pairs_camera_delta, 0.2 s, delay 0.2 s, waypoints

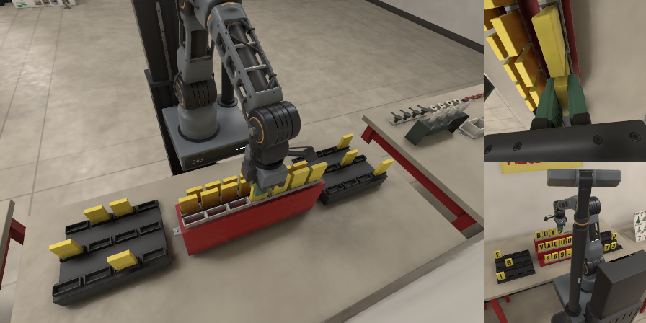R 43 59 554, -6 66 75, 39 71 -59, 11. Base. Camera 658, 6 -65 -76

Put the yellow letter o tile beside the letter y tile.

position x=+0 y=+1 z=+1 rotation rx=+0.2 ry=-0.4 rz=+0.3 grip=+10
